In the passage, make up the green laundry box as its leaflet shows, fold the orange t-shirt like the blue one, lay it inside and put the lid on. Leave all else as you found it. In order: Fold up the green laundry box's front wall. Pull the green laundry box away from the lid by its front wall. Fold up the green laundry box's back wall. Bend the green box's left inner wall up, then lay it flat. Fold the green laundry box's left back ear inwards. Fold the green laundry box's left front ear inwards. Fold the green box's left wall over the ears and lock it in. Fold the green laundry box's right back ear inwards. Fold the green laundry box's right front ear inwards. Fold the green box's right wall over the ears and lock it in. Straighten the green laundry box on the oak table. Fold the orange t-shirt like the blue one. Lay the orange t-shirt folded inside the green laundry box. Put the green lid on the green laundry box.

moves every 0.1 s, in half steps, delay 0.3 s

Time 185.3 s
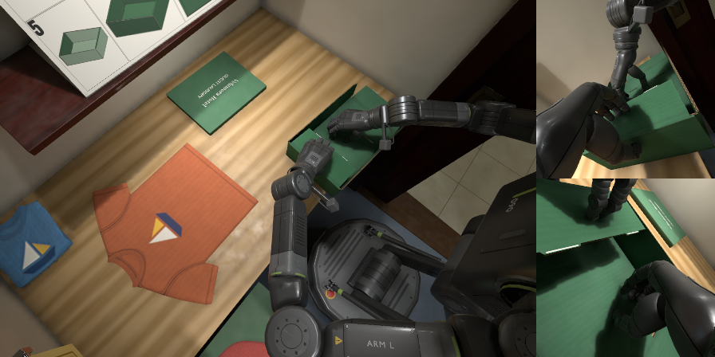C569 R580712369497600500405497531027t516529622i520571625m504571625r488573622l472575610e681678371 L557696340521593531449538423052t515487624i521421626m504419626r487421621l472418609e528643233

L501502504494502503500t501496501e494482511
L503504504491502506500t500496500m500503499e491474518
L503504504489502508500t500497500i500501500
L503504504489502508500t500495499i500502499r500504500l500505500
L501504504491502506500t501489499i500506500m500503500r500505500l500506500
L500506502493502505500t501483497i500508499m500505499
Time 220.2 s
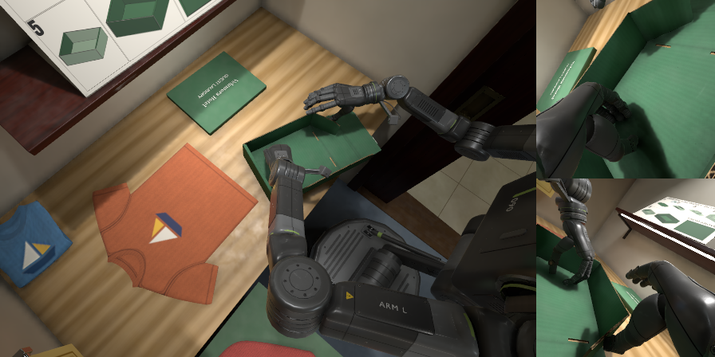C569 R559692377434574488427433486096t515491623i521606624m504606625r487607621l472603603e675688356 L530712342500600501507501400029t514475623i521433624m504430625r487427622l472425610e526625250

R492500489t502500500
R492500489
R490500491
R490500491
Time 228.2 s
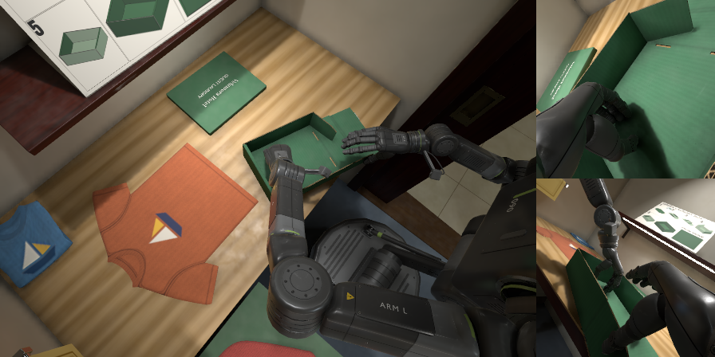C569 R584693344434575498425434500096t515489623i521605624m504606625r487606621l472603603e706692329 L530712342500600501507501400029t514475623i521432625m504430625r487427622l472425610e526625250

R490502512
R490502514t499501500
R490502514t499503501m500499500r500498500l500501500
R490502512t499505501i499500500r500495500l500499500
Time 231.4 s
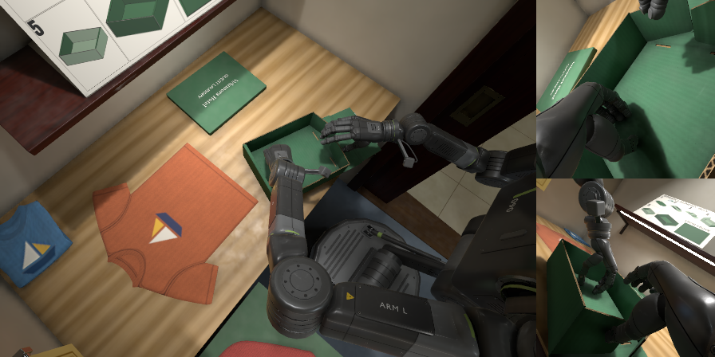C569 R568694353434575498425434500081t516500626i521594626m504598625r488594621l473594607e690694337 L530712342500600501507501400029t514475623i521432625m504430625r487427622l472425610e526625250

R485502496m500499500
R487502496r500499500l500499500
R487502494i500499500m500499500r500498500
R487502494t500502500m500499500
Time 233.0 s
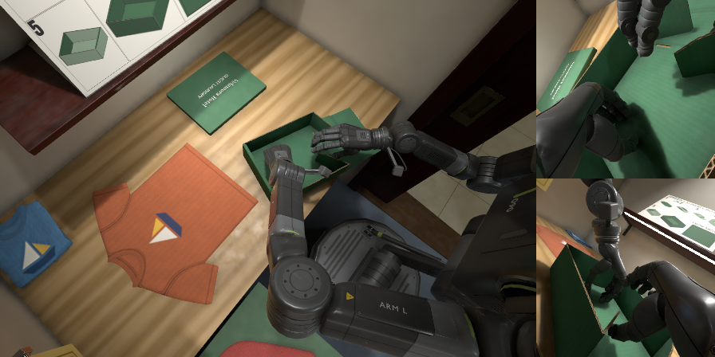C569 R560696347433575499425433499065t515510625i521587626m504592625r488589621l473589609e683696333 L530712342500600501506501400029t514475623i521432625m504430625r487427622l472425610e526625250

Rt500486499
Rt501491499i500502500
hold
Rt502498500
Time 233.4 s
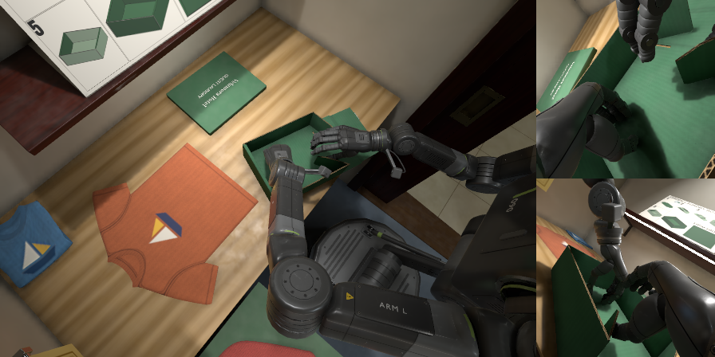C569 R559696346433575499425433499064t514509624i521586625m504588625r488589621l473591609e682696333 L530712342500600501506501400029t514475623i521432625m504429625r487427622l472425610e526625250

Rt502500501
Rt502502501
Rt502503501
Rt501503500
Rt501504500
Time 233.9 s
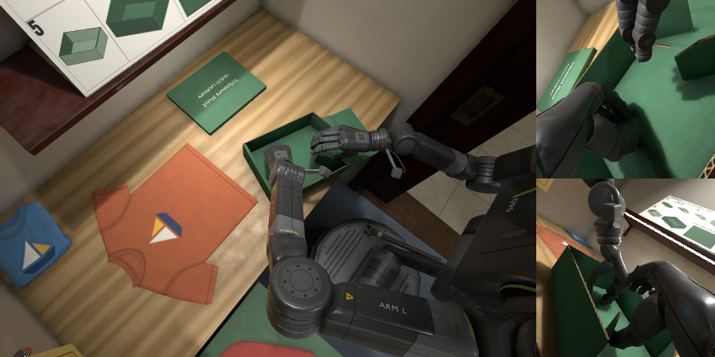C569 R559696346433575499425433499073t514500624i521588625m504588625r488589621l473591609e682696333 L530712342500600501506501400029t514475623i521432625m504429625r487427622l472425610e526625250

R496502503
R499502504t500504500i500498500m500498500r500497500l500497501
R509502515500502500500t500505500m500499500
R521502527t500515500i500492500m500496500l500498500
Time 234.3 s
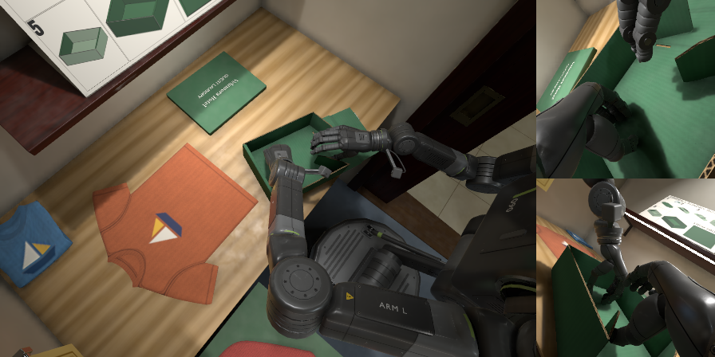C569 R560696346433575499425433499070t515503624i521588625m504588625r488589621l473591609e682696333 L530712342500600501506501400029t514475623i521432625m504429625r487427622l472425610e526625250

R528502534500504500500t501526497i500486499m500493499
R530502533i500487499m500492499r500497500l500498500
R533502527500504502500t500492500i500503500m500499500l500498500
R536502520501506504500t499482502
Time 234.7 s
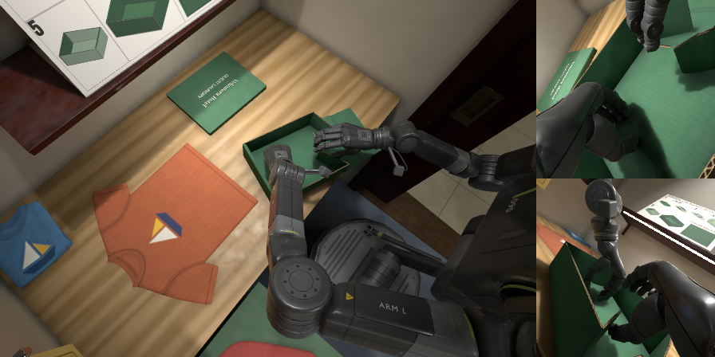C569 R562696349433575500425433500056t515513624i521582625m504585625r488586621l473587610e684696334 L530712342500600501506501400029t514475623i521432625m504429625r487427622l472425610e526625250

R537504516501506506500t500484502i500508501m500503501
R535502514499506506500t500495500
R537502516499508504500
R537502514499508504500t500504500i500497500m500497500r500497500l500498500
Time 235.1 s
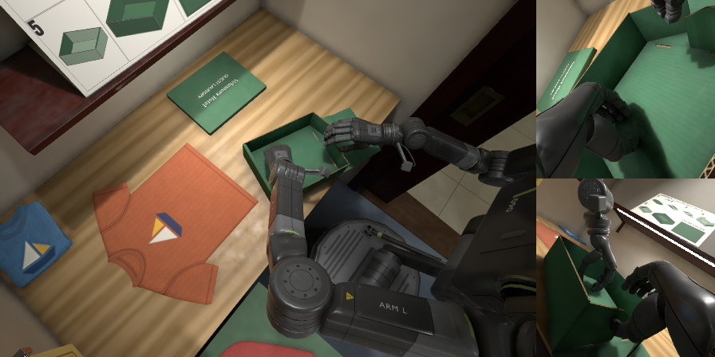C569 R570696353432573502427432502054t515513624i521581625m504582625r488584621l473585609e692694337 L530712342500600501506501400029t514475623i521432625m504429625r487427622l472425610e526625250

R540502511501508504500t500505500i500496500m500495500r500495500l500496500
R544504511501510506500i500496500l500496500
R548506508501512506500t500509499i500496499l500497500
R548508508501512506500t500501500i500498500l500499500
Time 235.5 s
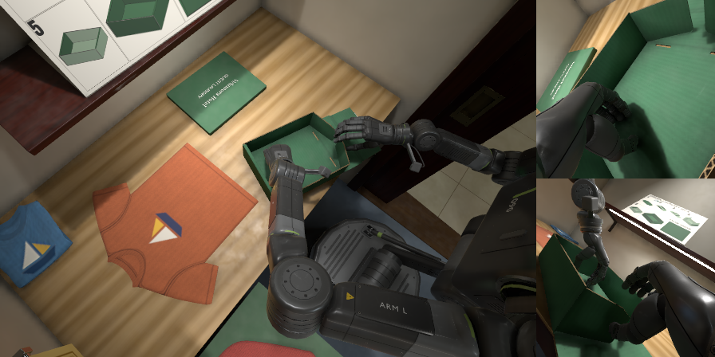C569 R577696356429571505430429506054t515512624i521581626m504581625r488582621l473584609e701692336 L530712342500600501507501400029t514475623i521432625m504429625r487427622l472425610e526625250

R546506506501510506500
R546506508501510504500
R546506508501510504500
R548506508501512506500
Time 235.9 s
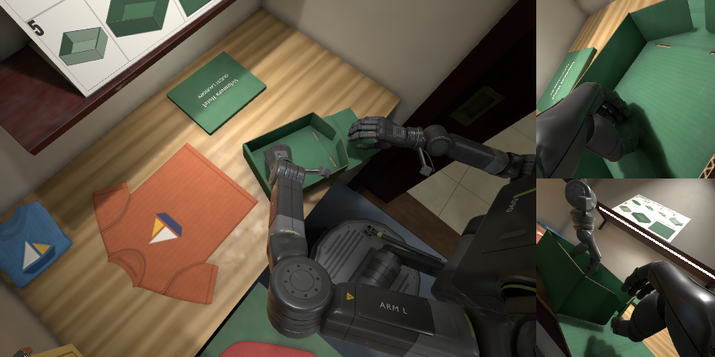C569 R587697358427567511433426510045t515518624i521577625m504578625r488579621l473580609e712689332 L530712342500600501507501400029t514475623i521432625m504429625r487427622l472425610e526625250

R548506506501512506500
R548506506501512506500
R545508504501510506500
R545514504501510506500
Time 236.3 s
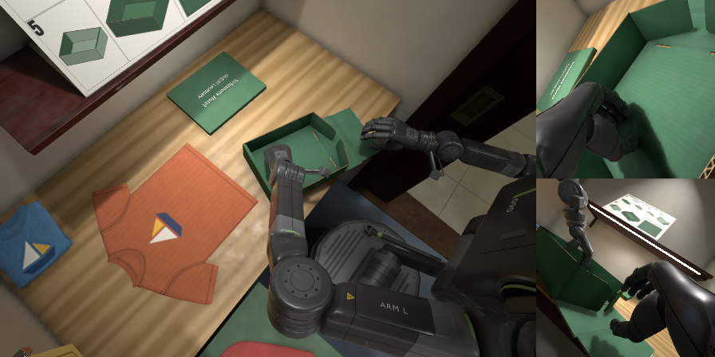C569 R597698359426564517437424515047t515516624i521577626m504578625r488579621l473580609e722683330 L530712342500600501507501400029t514475623i521432625m504429625r487427622l472425610e526625250

R543516503503510506500
R545516502503510506500e537464502
R543514501503510506500e533466503
R541518501501510506500
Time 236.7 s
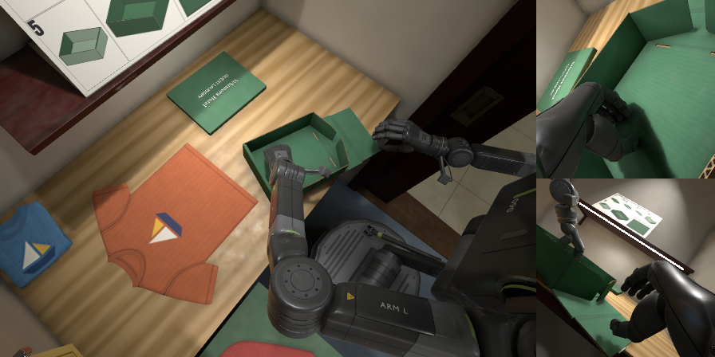C569 R607700360424561523442421518047t515516624i521577626m504578625r488579621l473580609e731677328 L530712342500600501507501400029t514475623i521432625m504429625r487427622l472425610e526626250

R525528502
R507538503
R495546505
R490546504
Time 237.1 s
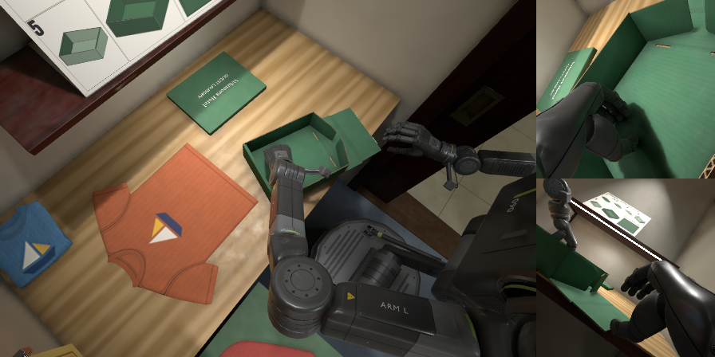C569 R616703360423557529447418521047t515516624i521577626m504578625r488579621l473580609e737670329 L530712342500600501507501400029t514475623i521432625m504429625r487427622l472425610e526625250

R483536507
R473526511
R464512514
R458506515
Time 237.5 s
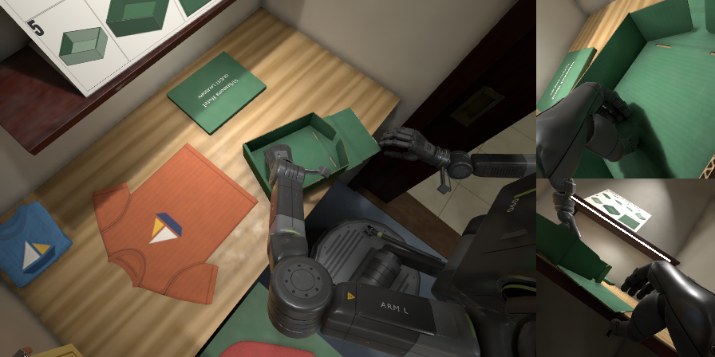C569 R616711360423557530447418521047t515516624i521577626m504578625r488579621l473580609e735672331 L530712342500600501507501400029t514475623i521432625m504430625r487427622l472425610e526625250

R456500518
R460500517
R473500511
hold
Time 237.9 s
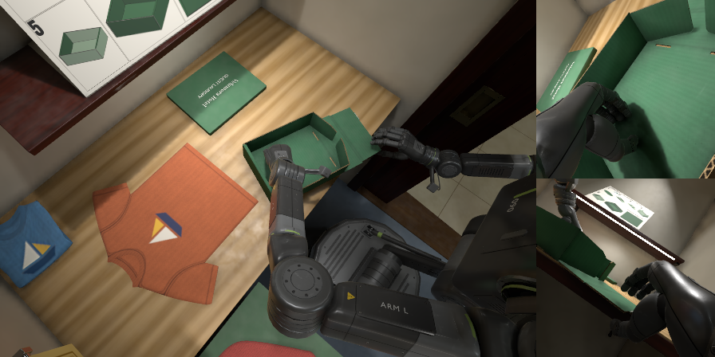C569 R609714363423557530447418521047t515516624i521577626m504578625r488579621l473580609e730677332 L530712342500600501507501400029t514475623i521432625m504430625r487427622l472425610e526625250

hold
hold
hold
hold
R496498501
